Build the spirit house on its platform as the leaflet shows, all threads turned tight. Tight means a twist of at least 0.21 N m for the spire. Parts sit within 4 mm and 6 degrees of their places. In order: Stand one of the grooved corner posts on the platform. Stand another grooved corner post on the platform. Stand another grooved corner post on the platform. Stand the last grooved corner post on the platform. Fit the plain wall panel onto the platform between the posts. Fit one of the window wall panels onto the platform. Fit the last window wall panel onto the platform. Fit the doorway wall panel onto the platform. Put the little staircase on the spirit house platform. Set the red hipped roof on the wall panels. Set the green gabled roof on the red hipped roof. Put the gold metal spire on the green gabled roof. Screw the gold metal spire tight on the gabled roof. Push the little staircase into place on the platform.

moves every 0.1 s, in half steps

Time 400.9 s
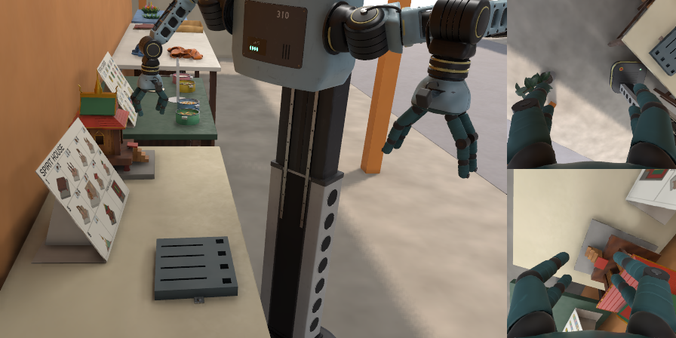C524 R419631660493600505420498440060t519462631i519538631m481538631r481462631e469515667 L581572436500600500425500566112t519566631i519434631m481434631r481566631e629517495

R495584548509380514500e467536502
R493580548507382516500e476548507
R490578549505386515500e493560511
R486572550503390515500e528582519
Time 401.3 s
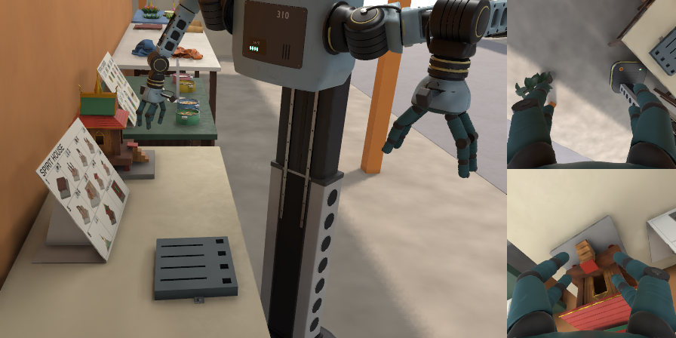C524 R418644667483599500472495404060t519462631i519538631m481538631r481462631e465522668 L581572436500600500425500566112t519566631i519434631m481434631r481566631e629518495

R484570550501404515500
R484566543499420514500
R485564536497444512500
R487562528498468510500
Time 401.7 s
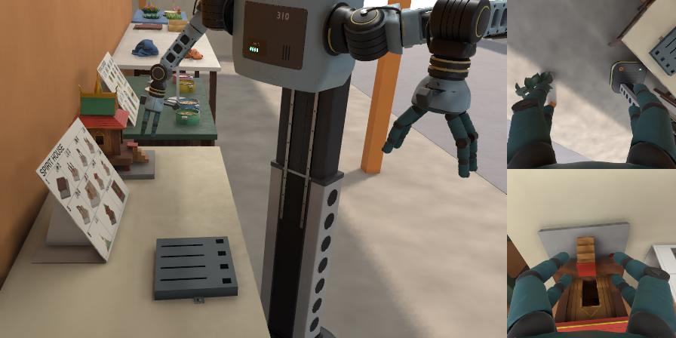C524 R415654674478597491514494401060t519462631i519538631m481538631r481462631e473539671 L581572436500600500425500566112t519566631i519434631m481434631r481566631e629518495

R487558522498486508500
R487552513e509572488
R488540509e507560487
R493526504
